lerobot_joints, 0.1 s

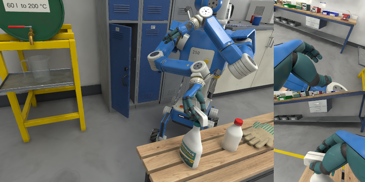R joints 73 14 -56 74 17 -72 126, 726 138 703, 45 59 -67, 79 -61 0, 21, tips 15 24 125, 21 61 126, 4 60 126. L joints 80 22 -33 123 46 -102 117, 446 -136 921, 11 -75 -66, -99 -15 0, 53, tips 15 -13 124, 21 -81 125, 4 -81 125. Torso joints 272. Base. Camera 1339 194 1098, -77 -43 -47, -51 86 5
{"right_j1.pos": 72.7, "right_j2.pos": 13.7, "right_j3.pos": -56.1, "right_j4.pos": 73.6, "right_j5.pos": 17.3, "right_j6.pos": -71.6, "right_j7.pos": 125.7, "right_grip.pos": 22, "right_thumb_x.pos": 15.1, "right_thumb_y.pos": 24.3, "right_thumb_z.pos": 124.6, "right_index_x.pos": 21.0, "right_index_y.pos": 60.7, "right_index_z.pos": 125.8, "right_middle_x.pos": 4.4, "right_middle_y.pos": 60.4, "right_middle_z.pos": 125.9, "left_j1.pos": 80.1, "left_j2.pos": 22.2, "left_j3.pos": -33.3, "left_j4.pos": 123.4, "left_j5.pos": 46.4, "left_j6.pos": -102.1, "left_j7.pos": 116.9, "left_grip.pos": 55, "left_thumb_x.pos": 15.3, "left_thumb_y.pos": -12.8, "left_thumb_z.pos": 124.3, "left_index_x.pos": 21.1, "left_index_y.pos": -80.8, "left_index_z.pos": 125.5, "left_middle_x.pos": 4.2, "left_middle_y.pos": -81.2, "left_middle_z.pos": 125.2, "t1.pos": 271.9, "forward.pos": 0.0, "left.pos": 0.0, "turn_left.pos": 0.0}

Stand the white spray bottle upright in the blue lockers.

{"right_j1.pos": 72.7, "right_j2.pos": 13.6, "right_j3.pos": -56.1, "right_j4.pos": 73.5, "right_j5.pos": 17.3, "right_j6.pos": -71.6, "right_j7.pos": 125.7, "right_grip.pos": 4, "right_thumb_x.pos": 18.1, "right_thumb_y.pos": 56.3, "right_thumb_z.pos": 113.6, "right_index_x.pos": 20.0, "right_index_y.pos": 39.7, "right_index_z.pos": 117.8, "right_middle_x.pos": 4.4, "right_middle_y.pos": 52.4, "right_middle_z.pos": 121.9, "left_j1.pos": 80.1, "left_j2.pos": 22.2, "left_j3.pos": -33.3, "left_j4.pos": 123.4, "left_j5.pos": 46.4, "left_j6.pos": -102.1, "left_j7.pos": 117.0, "left_grip.pos": 56, "left_thumb_x.pos": 15.5, "left_thumb_y.pos": -12.5, "left_thumb_z.pos": 124.3, "left_index_x.pos": 21.1, "left_index_y.pos": -81.0, "left_index_z.pos": 125.5, "left_middle_x.pos": 4.2, "left_middle_y.pos": -81.0, "left_middle_z.pos": 125.3, "t1.pos": 271.9, "forward.pos": -0.2, "left.pos": 0.0, "turn_left.pos": 0.0}
